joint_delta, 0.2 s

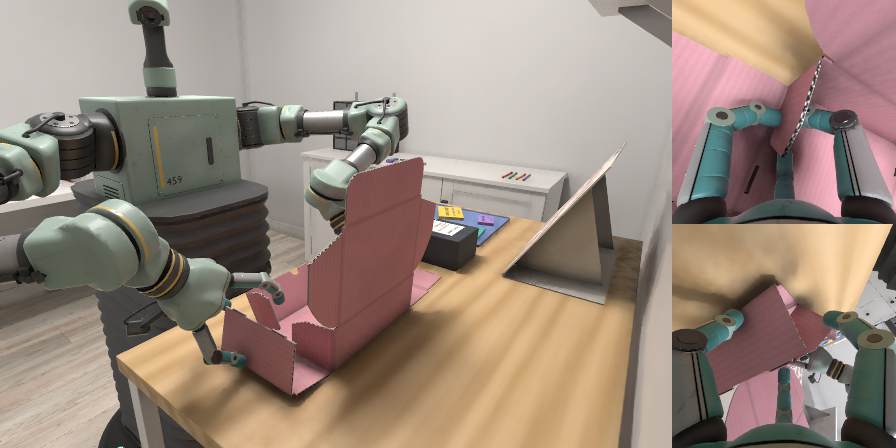R joints 68 57 -69 108 -91 75 86, 462 -162 66, 1 69 -72, -43 65 62, 98, tips 0 -59 147, 49 28 147, -48 28 147. L joints 98 27 -118 120 -162 87 49, 546 113 14, 62 2 -78, 67 -53 51, 0, tips 0 8 132, 12 -4 133, -4 -1 133. Torso joints 263. Base. Camera 879 -479 396, -58 74 -33, 79 62 1

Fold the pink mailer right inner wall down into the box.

R491511520492579469455496t500507500i500500500m500500500 L492492490493485505505499t500490493i487504491m514506488 T498 B500500500
